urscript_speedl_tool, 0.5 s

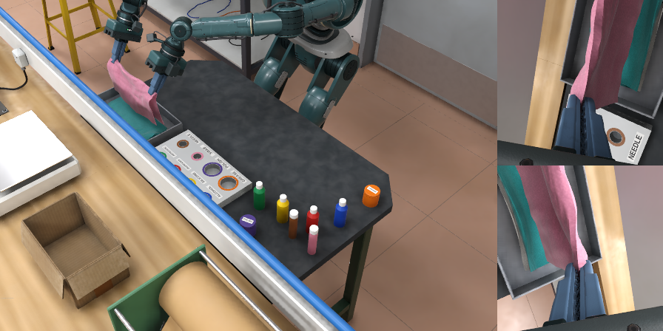R -438 1029 1518, -35 84 -41, -64 -54 -55, 3. L -297 1031 1354, -47 84 -28, 64 54 55, 3. Base. Camera 1212, -1 71 71, 100 1 0

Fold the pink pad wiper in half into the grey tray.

speedl(in_tool([-0.037, 0.077, 0.070, -0.28, 0.00, -0.03]), a=5) # right
rq_move(244) # right
speedl(in_tool([0.024, -0.076, 0.074, 0.27, 0.00, 0.03]), a=5) # left
rq_move(244) # left
set_base([0.000, 0.000, 0.000])
